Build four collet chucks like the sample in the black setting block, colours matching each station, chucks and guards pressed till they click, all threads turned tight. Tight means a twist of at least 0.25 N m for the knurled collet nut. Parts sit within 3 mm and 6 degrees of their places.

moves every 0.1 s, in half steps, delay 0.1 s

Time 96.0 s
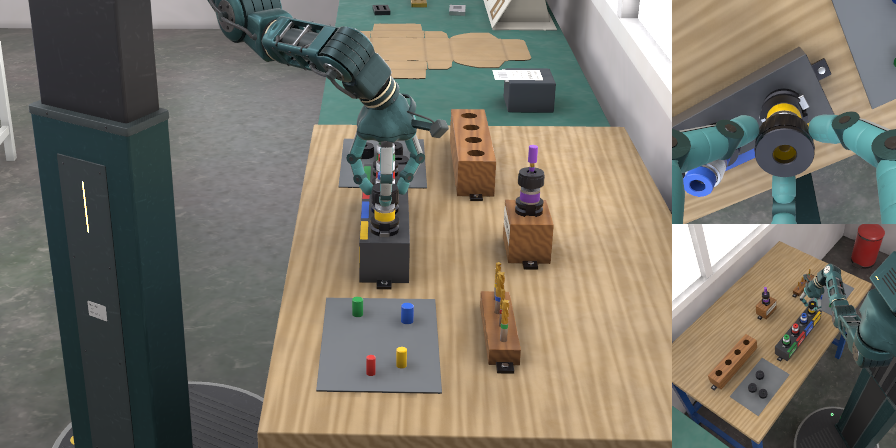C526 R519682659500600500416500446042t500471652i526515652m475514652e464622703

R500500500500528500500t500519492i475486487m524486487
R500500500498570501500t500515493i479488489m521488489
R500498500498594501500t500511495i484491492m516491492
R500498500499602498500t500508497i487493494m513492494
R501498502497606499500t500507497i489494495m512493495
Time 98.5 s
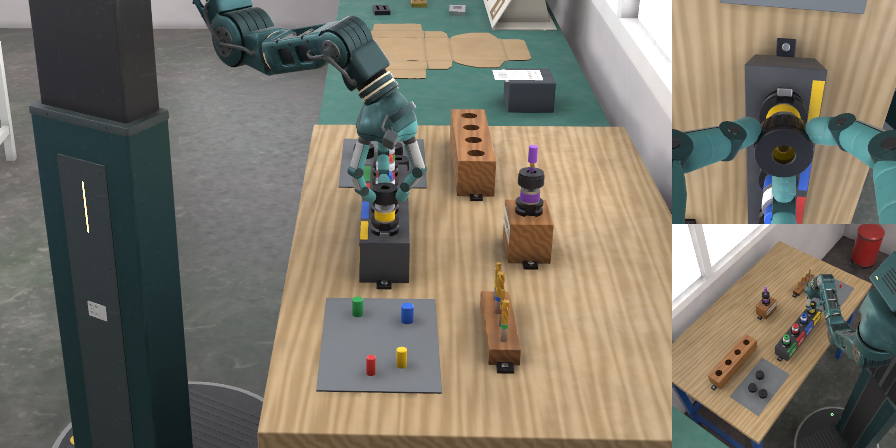C526 R519683658500600500415500552038t500472651i523514652m476514652e461636716

R500500500500446500500
R500500500501408502500t500499499i500500499m499500499
R499500498501394502500
R499500498502394499500
R500500500502398499500
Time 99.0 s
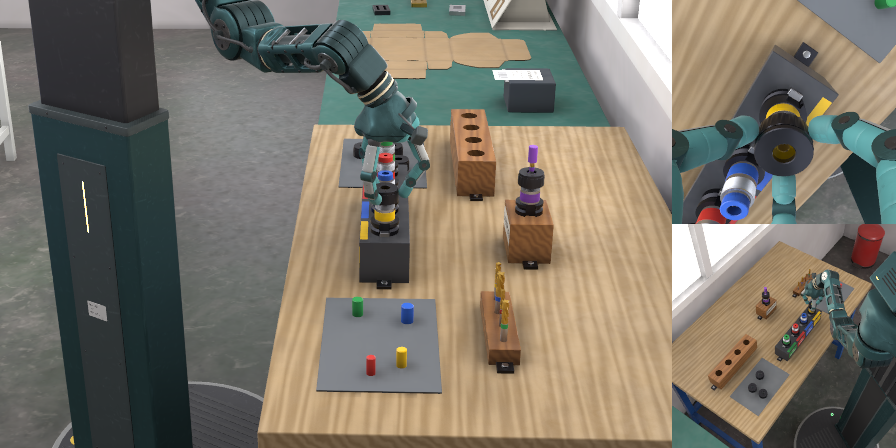C526 R518682658499600500400499490042t500470651i525515652m475514652e461631710

R500498500502410499500t500501501i501501500m501500501
R500498500502446499500t500505499i491495497m508495497
R500498500500480500500t500516494i477487489m522487489
Rt500524488i467481480m532481480
Rt500521490i471483483m529484483
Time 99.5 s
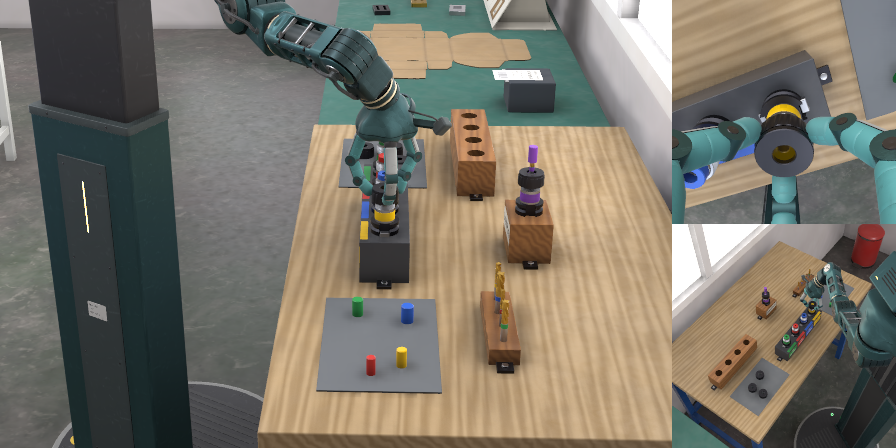C526 R519683658500600500419500441037t500473651i523513651m477513651e465618701

Rt500518492i475485486m525485486
Rt500516494i478487488m522487488
Rt500514494i479488489m521488489
Rt500513495i480488490m520488490
Ri481489491m519489491
R499498503t500513495m518489491
Rt500512495i482489491m518489491
Ri483490492m517490492
Rt500511496
R499498503500502500500m516490492
R501498502500530500500m516490492
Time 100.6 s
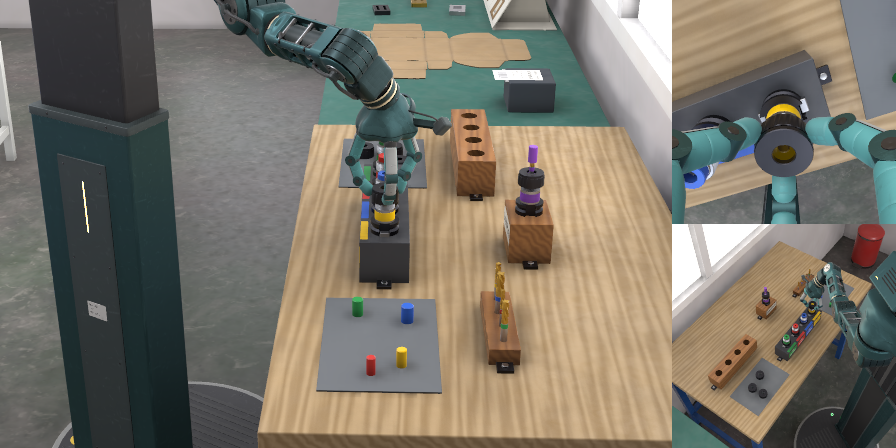C526 R518682658500600500419500441037t500473651i523513651m477513651e465618701

R501498502500568500500
R499498503499592498500
R499498503497602499500t500510496i484491492m515490493
R499498503498606501500m515490493
R499498503500608500500m515491493
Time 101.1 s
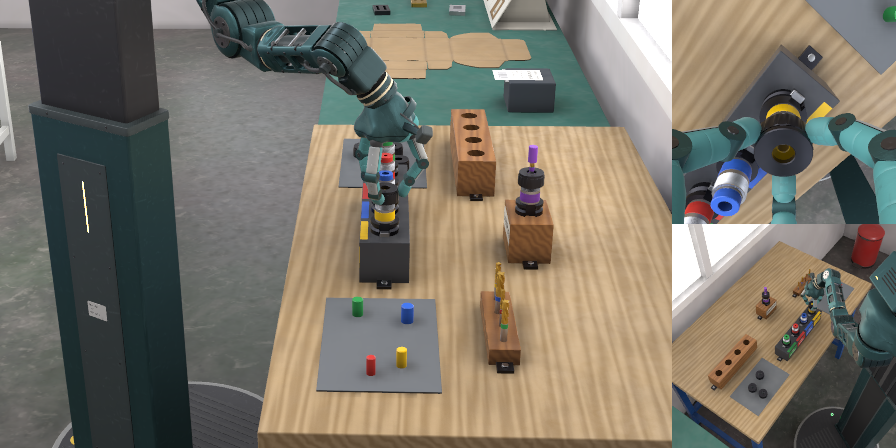C526 R518682658500600500400500499037t500473651i523513651m477513651e461631710

R501498502499584498500t500505498i492495497m508495497
R501498502497542499500t500501500i500500501m500500501
R501498502498490501500t500499500i501500500m499500500
R499500503499436503500t500499500
R498502501501404502500
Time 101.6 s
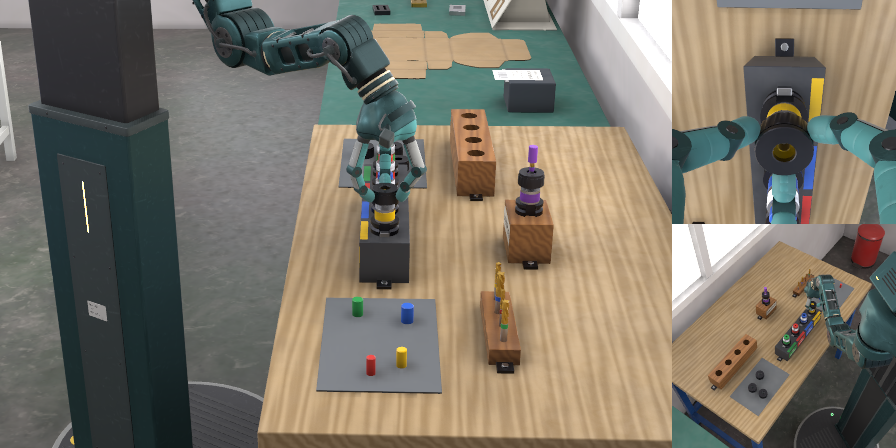C526 R519682659500600500413500549040t500471651i525514653m476514652e460636716

R499500498502394499500
R501498497502394499500
R502500499500394500500
R500498500502416499500t500502500i495497499m504498499
R501498502502458499500t500512496i483490493m516491493
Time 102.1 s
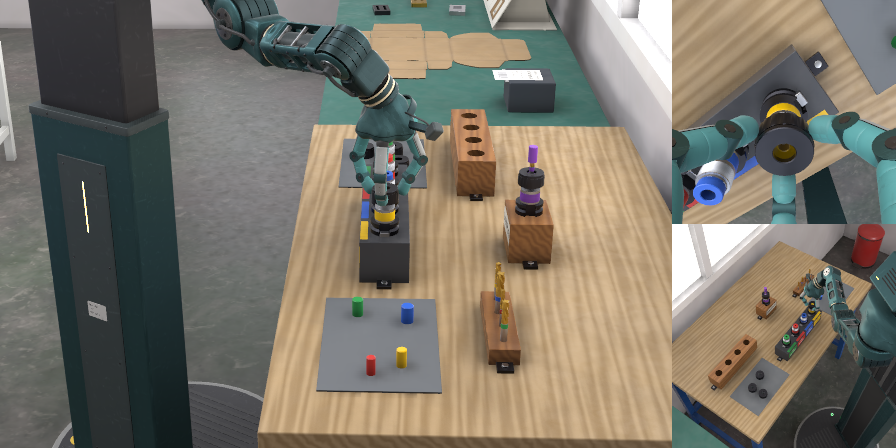C526 R518683659499600500410499457041t500470651i525515652m476514652e464623704

R500498500500510500500t500521491i472484484m527484485
R500498500500558500500t500521491i472484484m528484484
R501498502499590498500t500516493i477487488m523487488
R501498502497602499500t500514494i480488490m520488490
R501498502498604501500t500513495i482489491m518489491
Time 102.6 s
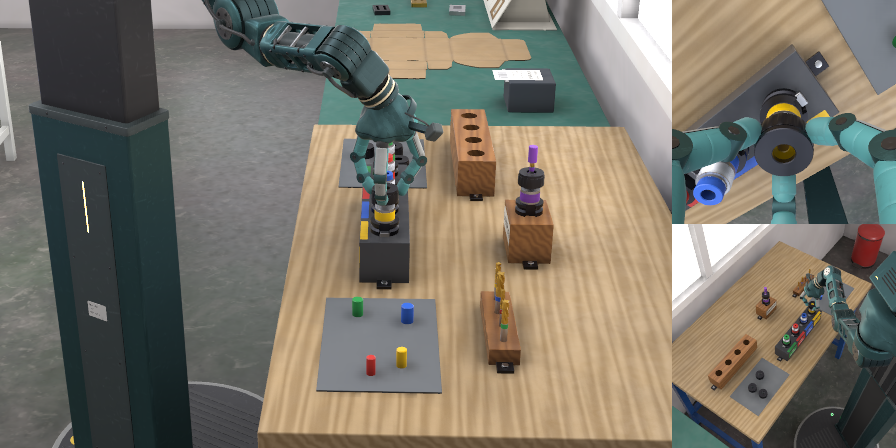C526 R518682659500600501403500476037t500473651i523513651m478513651e462627707

R501498502498608501500t500512496i483490492m517490492
R501498502497592499500t500507498i489494496m510494496
R500498500497552499500t500501499i498499499m502499499
R500498500497502499500t500499500i501500500m499500500
R498500501500446500500
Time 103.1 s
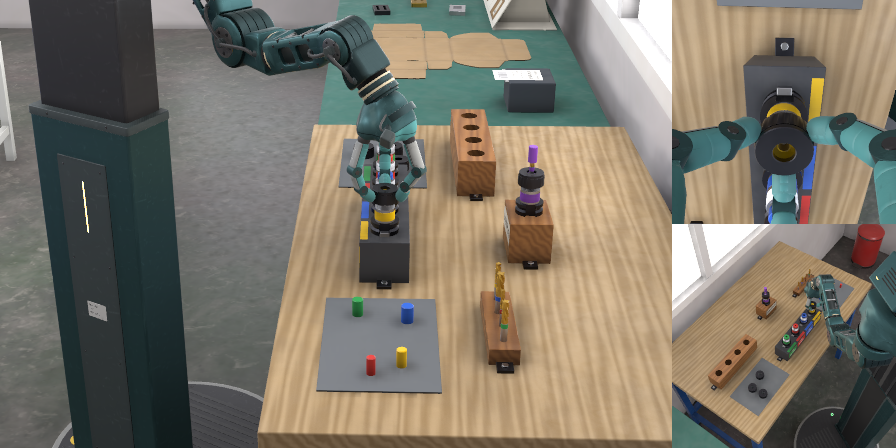C526 R519682659500600500416500554038t500472651i524514652m477513651e461636717

R498500501501408502500
R499500498501396502500
R501500497500394500500t500501499
R502500499502394499500
R500498500502408499500t500504499i493496497m506497498
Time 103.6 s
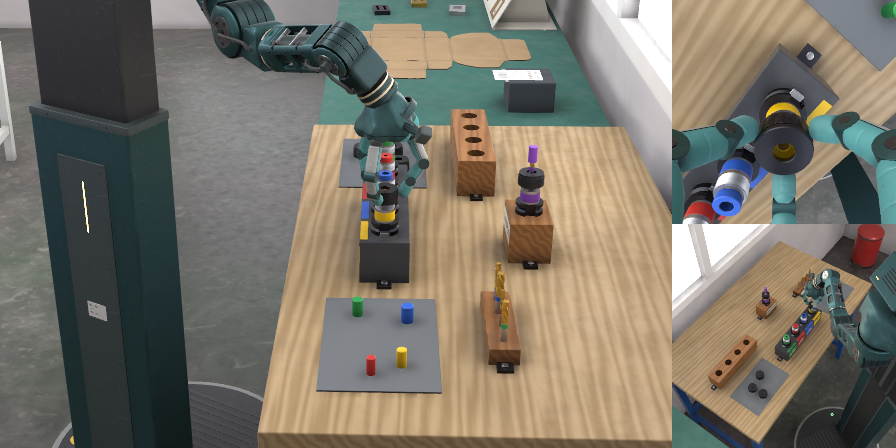C526 R518683659499600500402499481041t500471651i525515652m476514651e462629708

R500498500501448497500t500512496i482490492m517490493
R500498500500496500500t500521492i472484485m527484485
R500498500500548500500t500520491i471484484m528484484
R500498500500584500500t500518492i474485486m525486486
R500498500498602501500t500515494i477487489m522488489
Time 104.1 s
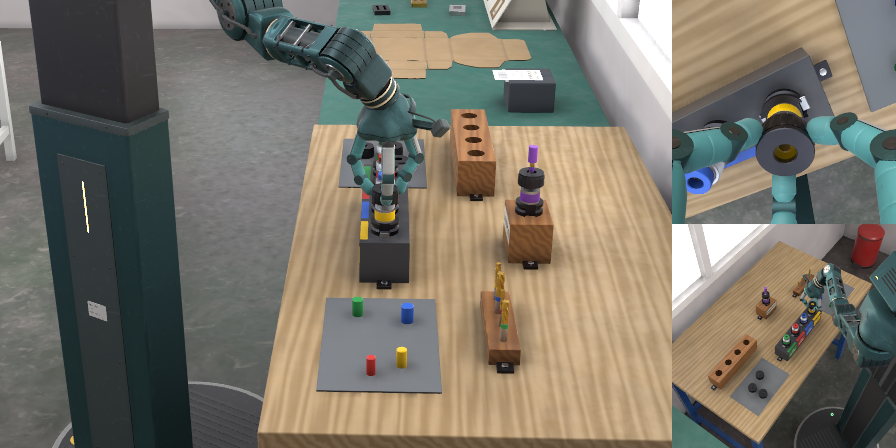C526 R519683659500600500410500455036t500474651i524514651m478513651e464623704

R498498501498606501500t500513495i480488490m519489490
R498498501497606499500t500512495i481489491m518490491
R498498501497596499500t500508497i487493495m512493495
R498498501497560499500t500502499i496498499m504498499
R498500501500514500500t500499500i501500500m499500500
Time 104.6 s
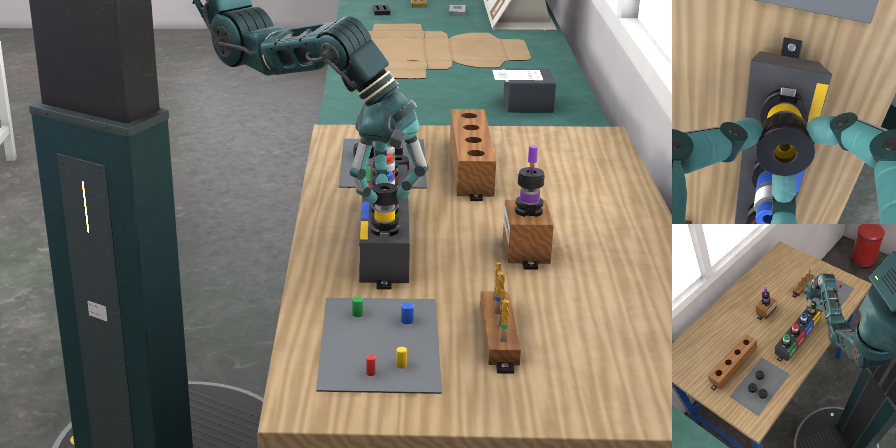C526 R519682659500600500411500546037t500473651i524514652m477513651e460636716

R498500501501456502500
R498500501501414502500
R500500500500396500500
R500500500502394499500
R500500500502392499500
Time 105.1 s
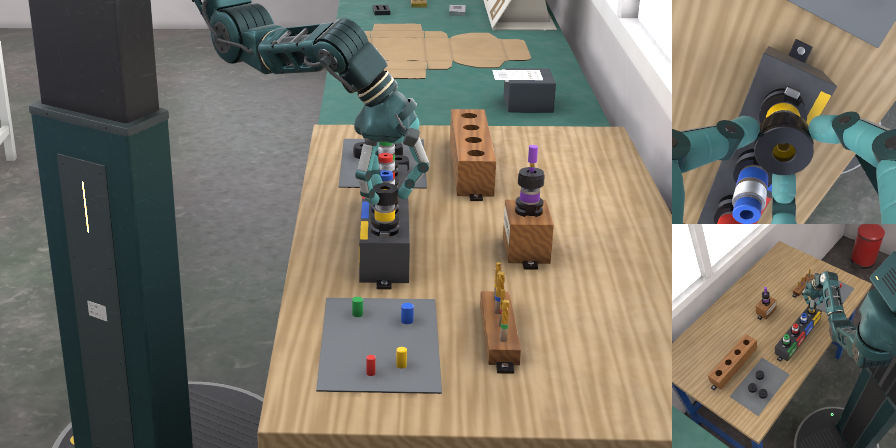C526 R518682659499600500400499505041t500471651i526515652m476514652e461632711

R500498500502402499500t500502500i495497499m504498499
R500498500502440499500t500510497i484491494m515492494
R500498500502486499500t500518492i474485486m524486487
R500498500500540500500t500518492i474485486m524486487
R500498500498580501500t500514495i479488490m519489491
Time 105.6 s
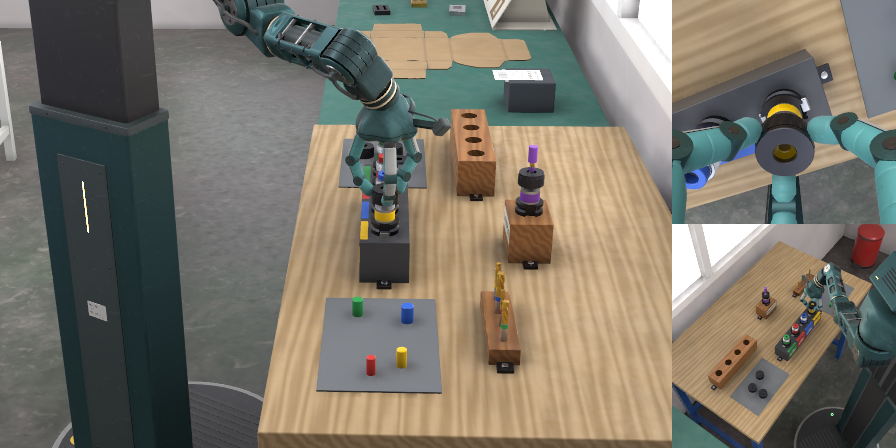C526 R518683659500600500418500443037t500473651i524514652m478513651e465619702

R500498500497598499500t500512496i482490492m517490492
R500498500499604498500t500511496i483490492m516491493
R500498500499606498500t500510496i484491493m514492494
R500498500498602501500t500508497i488493495m511494495
R500498500498568501500t500503499i495497498m504498498
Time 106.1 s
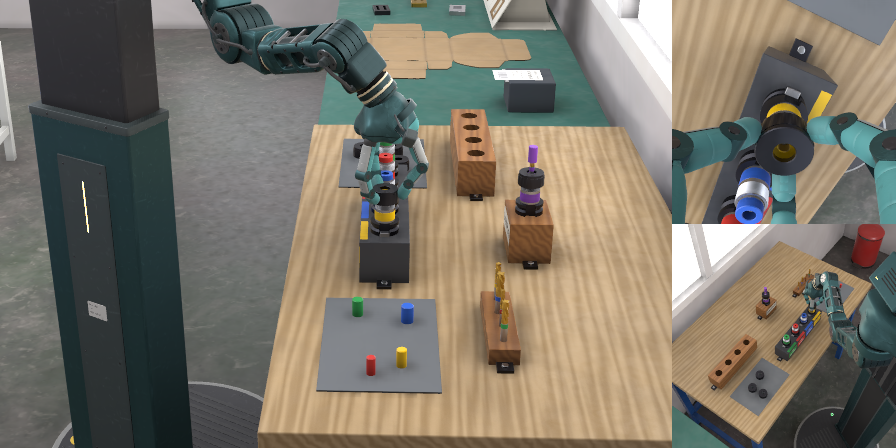C526 R519683659500600501404500527037t500473651i524514652m478513651e460634714

R500498500499524498500t500499500i501500500m500500499
R498500501500468500500m499500500
R498500501501420502500t500499500i501500500
R500500500501398502500
R500500500502392499500
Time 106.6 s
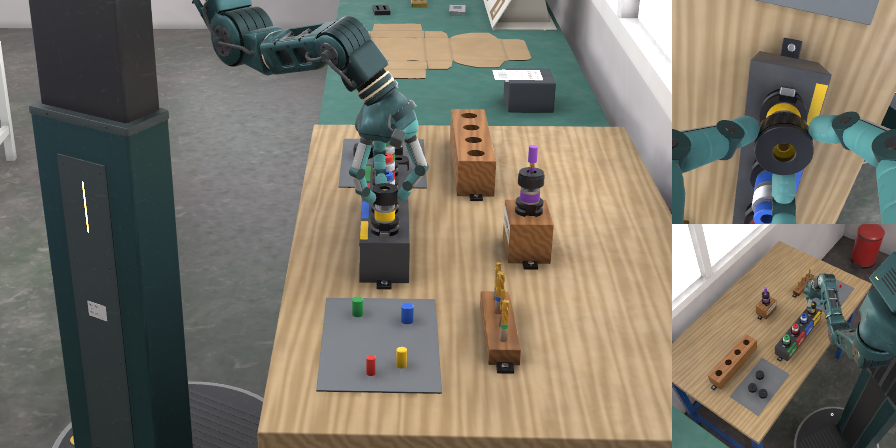C526 R518682659499600500404499529041t500471652i526515652m476514651e460634714

R500500500502392499500
R500500500502398499500t500498501i499499500m498501501
R501498502502430499500t500505499i492495498m507496498
R499498503502474499500t500513495i482490492m518490492
R498500501502530499500t500520491i475485486m526485486
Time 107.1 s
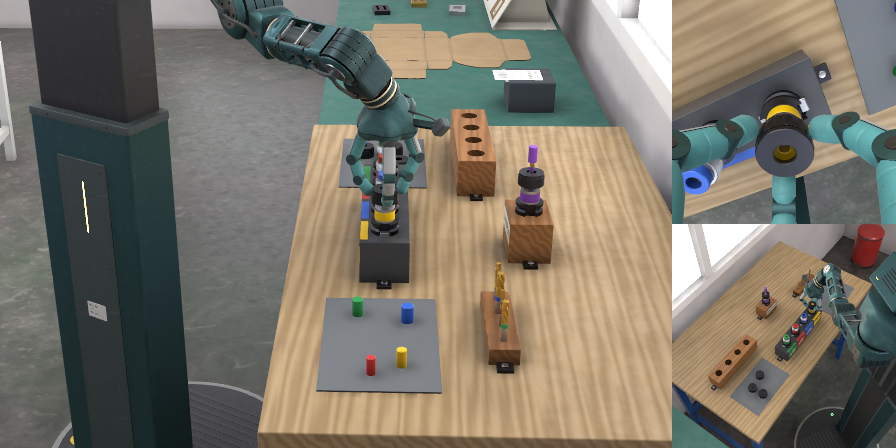C526 R519683658500600499417500444041t500471652i525514652m475514652e465619702

R498500501500574500500t500514494i480488489m521488489
R498498501500596500500t500511496i483490492m517490492
R499498503500604500500t500510496i485491493m515491493
R499498503500606500500i485492494
R499498503498604501500t500509497i487493495m513493495
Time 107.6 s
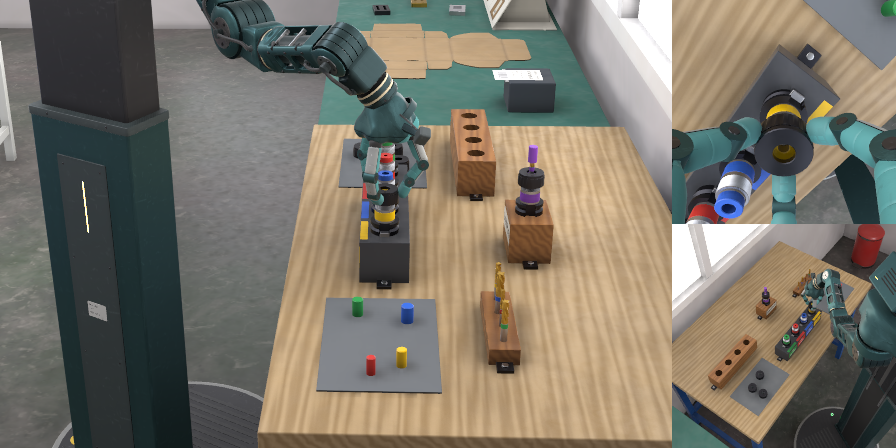C526 R519683658500600500400500503037t500473651i524514651m477513651e461632711

R501498502497576499500t500504499i494497498m506497498
R499498503497534499500t500500499i500500499m499500500
R499500503500478500500t500499500i501500500
R500500500501428502500t500499500m499501500
R499500498501400502500
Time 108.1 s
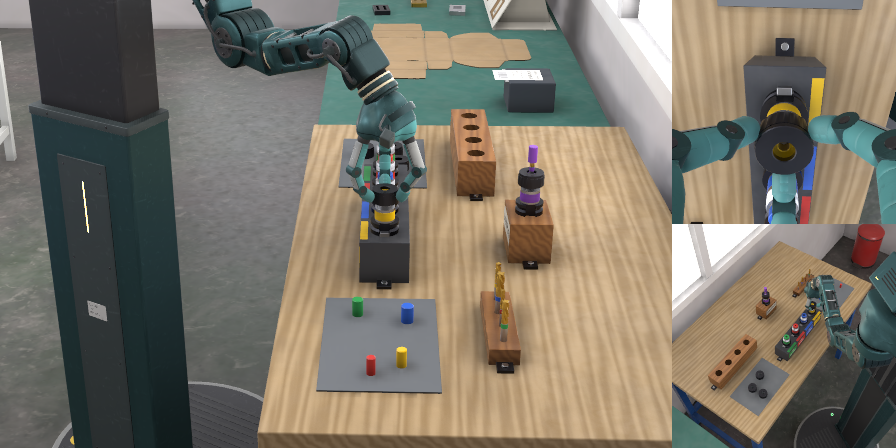C526 R519683659500600500412500547041t500471651i526515652m476514652e460636716

R500500500500394500500
R500500500502394499500
R499500498502394499500t500499501i501500501m500500501
R500498500502422499500t500500501i498499500m502499500
R500498500500466500500t500509497i487493495m513493495
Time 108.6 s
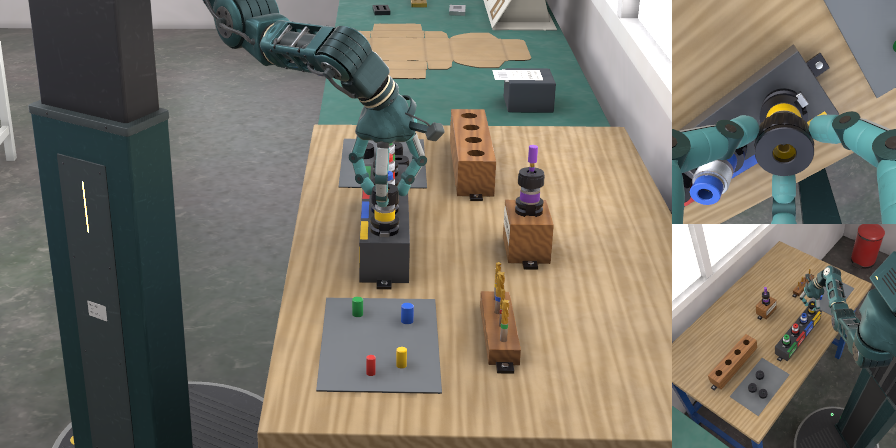C526 R518683659499600500411499455042t500470652i526515652m475514652e464622704

R500498500500492500500t500518492i477486488m523487488
Rt500516493
Rt500512496i482490492m517490492
Rt500510496i484491493m515491493
Rt500509497i485491494m514492494
Rt500508497i486492494m513493494
R501498502499512498500i487493495m512494495
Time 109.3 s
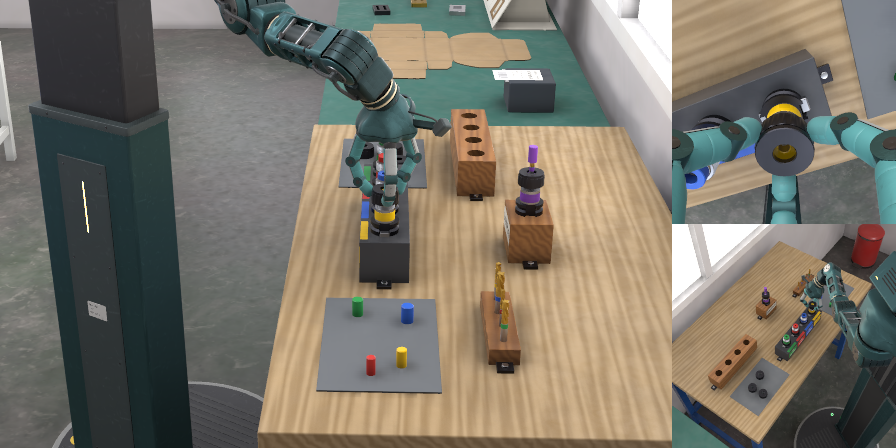C526 R518683659500600500419500441037t500473651i524514652m478513652e465618701

R500498500499548498500t500507497i488493495m511494495
R500498500500582500500t500507498m511494496
R501498502498598501500t500507498i489494496
R501498502498604501500i488493495
R500498500499606498500i489494496
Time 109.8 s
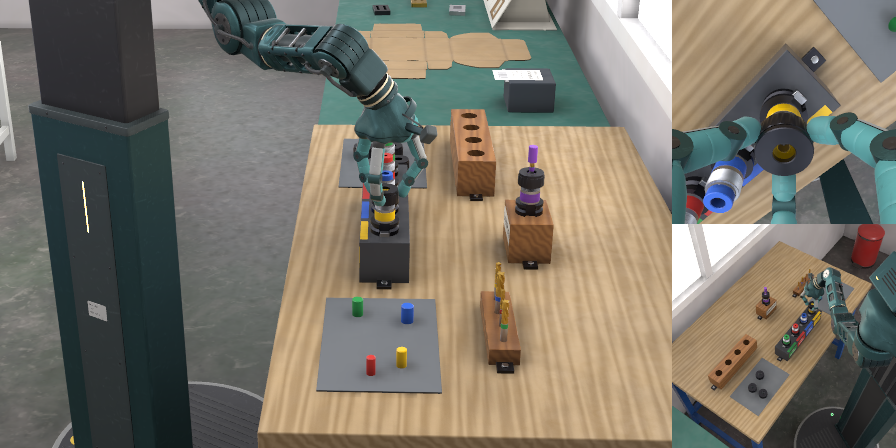C526 R518683659499600500401499490038t500473652i524514652m477513652e461630709

R500498500499600498500t500505498i492495497m507496497
R500498500497564499500t500502499i497499499m503499499
R500500500498518501500t500499500i501500500m499500500
R498500501501462502500t500499500i501501500
R498500501501416502500t500498500i501501500m499501500
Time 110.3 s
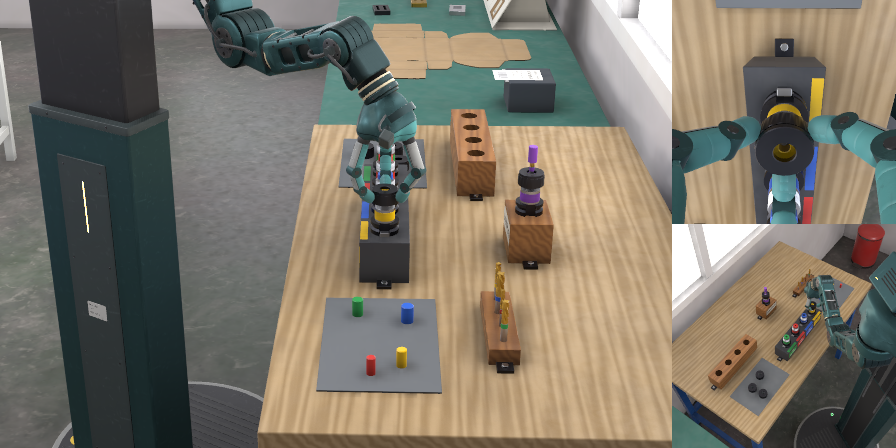C526 R519683659500600500415500553040t500472652i525515652m477513652e460636717

R500500500500396500500
R500500500502394499500
R500500500502394499500t500501500
R500500500502400499500t500501501i498499500
R501498502502436499500t500501500i496498499m504498499
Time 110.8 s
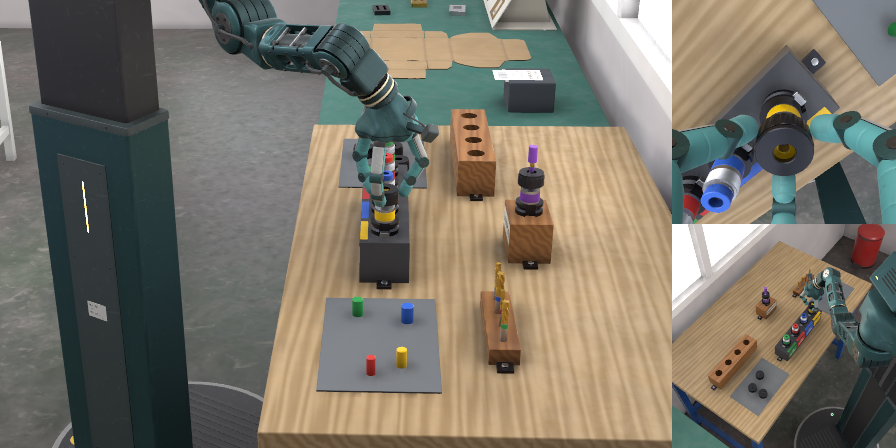C526 R518683658500600499405499468043t500470652i526515652m475514652e463626706

R498498501502480499500t500508497i488493495m512493495
R498500501500532500500t500514494i480489491m520488490
R500500500500574500500m519489491
R501498502500594500500t500511496i484491493m517490492
R501498502500602500500t500510496i485491493m516491493
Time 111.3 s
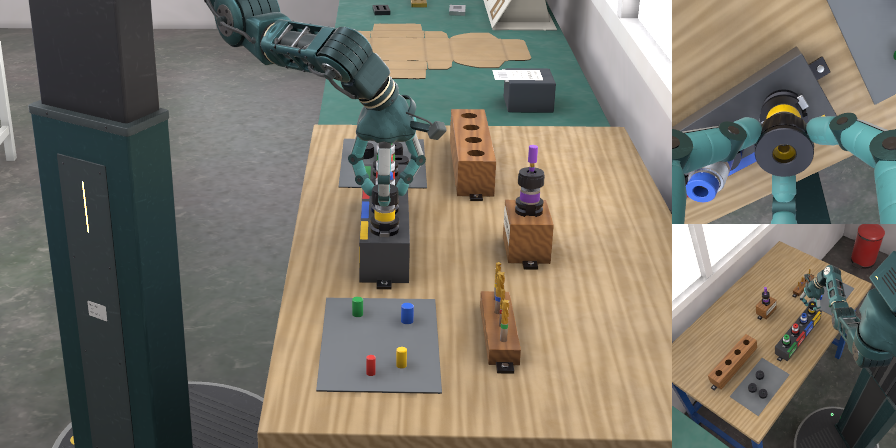C526 R518683658500600500406500466037t500473651i523514651m477513651e463625706

R498500501500606500500i485492494m515491494
R498498501497606499500t500508497i487492494m513492494
R501498502497576499500t500504499i494497498m506496498
R501498502499534498500t500500499i501500500m500500499
R498498501500478500500t500499500m499500500
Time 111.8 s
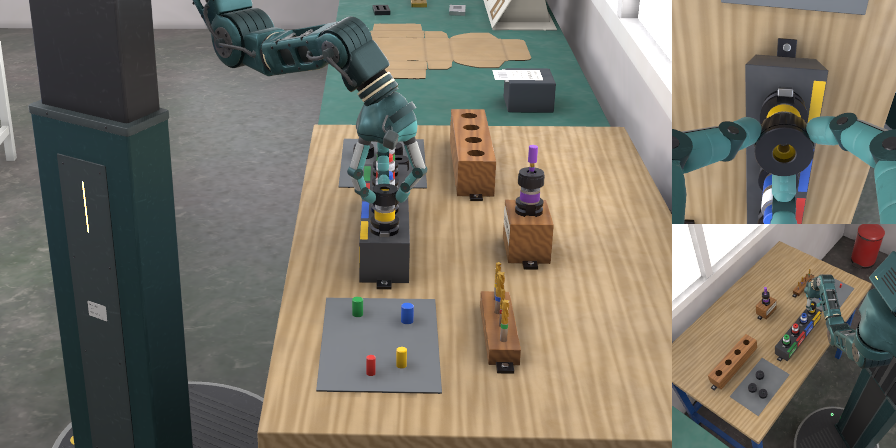C526 R519683659500600500414500552038t500473651i524514652m477513652e460636716

R498500501501428502500t500499500i501500500
R500500500501402502500
R500502500500394500500
R500500500500392500500
R499498498502394499500t500499501i501500500m499501500
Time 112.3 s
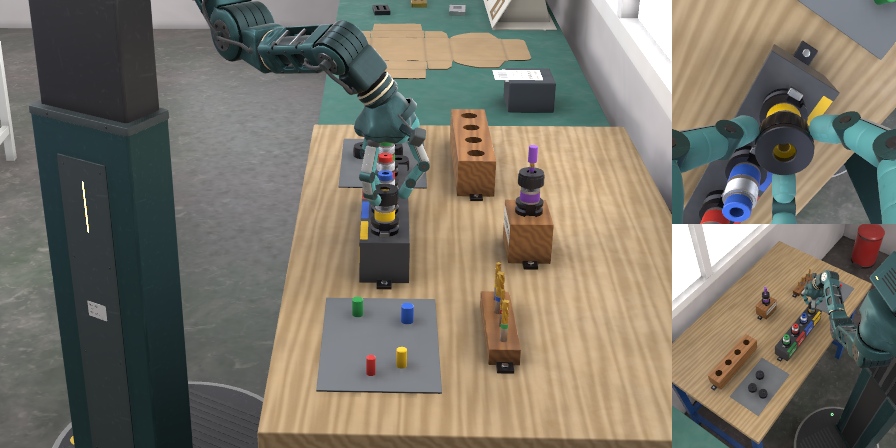C526 R518683659499600500400499493042t500471651i526515652m476514652e461631710

R502498499502424499500i498499500m501499500
R500498500502466499500t500509497i487492495m513493495
R500500500500518500500t500518492i476486488m524486488
R500498500500564500500t500519491i474485486m526485485
R500498500499590498500t500515494i479488489m522488488
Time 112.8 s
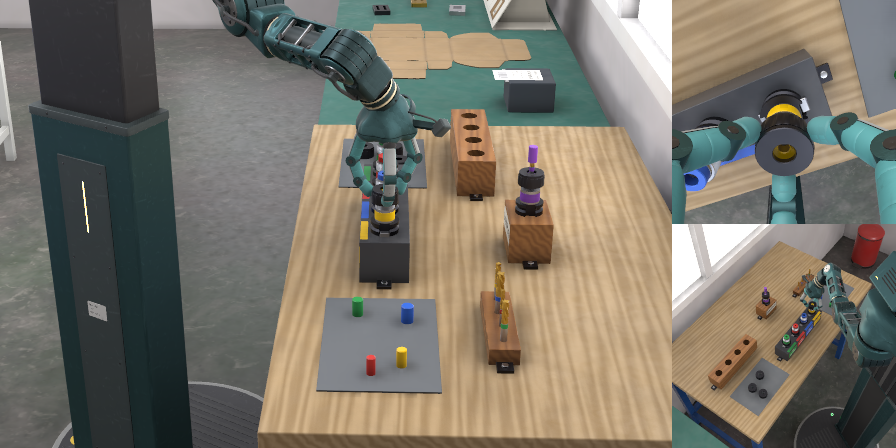C526 R518683659500600500415500448037t500473651i524514651m477513652e465620702

R500498500497600499500t500513495i481489491m519489490
R500498500498604501500t500512496i483490492m518490492
R500498500500606500500t500511496m516491492
R500498500499588498500t500506498i491495496m509495496
R500498500497548499500t500501500i499499500m501499500
